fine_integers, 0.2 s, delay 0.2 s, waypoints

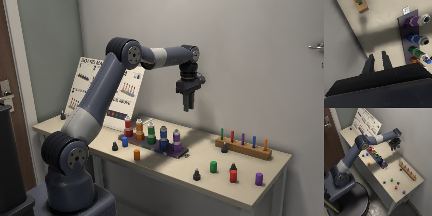R 646 -67 135, -1 0 -100, -100 7 1, 25. Base. Camera -555 -831 693, 74 56 -37, 59 -81 -3
64577,-6745,13498,21315,-22914,-94,2464,0,0,0

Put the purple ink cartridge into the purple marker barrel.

64615,-7001,13515,21386,-22892,-58,2464,-99,-7873,1
